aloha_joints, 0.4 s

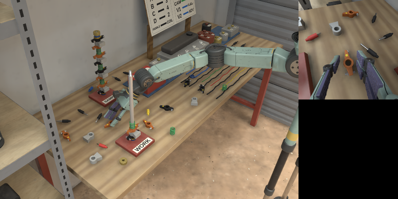R joints -21 81 -90 58 -105 46 6, 691 661 756, 20 62 -76, 97 -23 7, 42. Torso joints 612. Base. Camera -232 1190 1674, 62 -50 -61, -63 -78 0
[-0.371, 1.419, -1.571, 1.021, -1.831, 0.794, 0.096, 0.35, 0.612, 0.000, 0.000, 0.000]

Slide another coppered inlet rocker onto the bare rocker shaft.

[-0.374, 1.410, -1.576, 1.014, -1.836, 0.783, 0.094, 0.20, 0.612, 0.000, 0.000, 0.000]
